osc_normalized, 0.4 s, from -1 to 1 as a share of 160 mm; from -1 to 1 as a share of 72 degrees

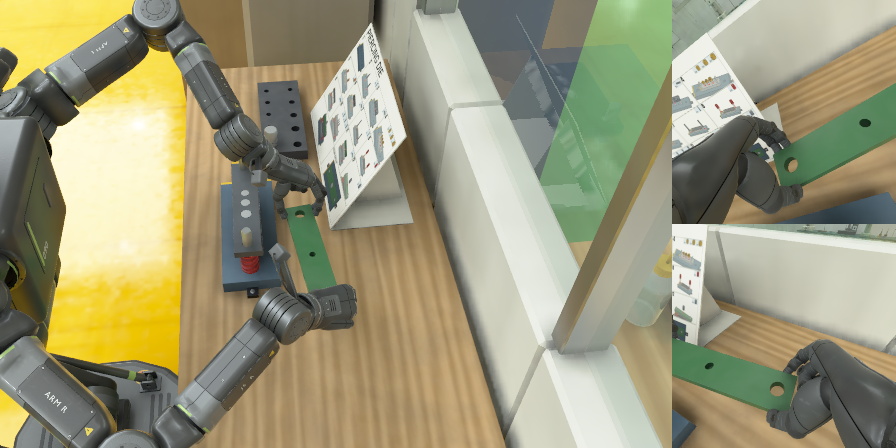R 570 -120 114, -7 54 -84, 99 13 0, 32, tips 13 15 124, 13 79 125, 6 45 62, -10 43 56, -22 42 51. L 539 114 118, 2 -10 -99, -99 -14 0, 49, tips 15 -15 124, 24 -79 126, 7 -80 125, -10 -43 56, -22 -42 51. Base. Camera 476 -871 1163, 10 67 -74, 99 -13 1

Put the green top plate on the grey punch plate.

[-0.346, 0.386, 0.235, 0.002, -0.001, -0.043, 0.65, 0.000, 0.000, 0.000, 0.000, 0.000, 0.000, 0.000, 0.000, 0.000, 0.000, 0.000, 0.000, 0.000, 0.000, 0.000, -0.268, 0.391, 0.238, 0.000, -0.003, -0.045, 0.27, 0.000, 0.000, 0.000, 0.000, 0.000, 0.000, 0.000, 0.000, 0.000, 0.000, 0.000, 0.000, 0.000, 0.000, 0.000, 0.000, 0.000, 0.000]
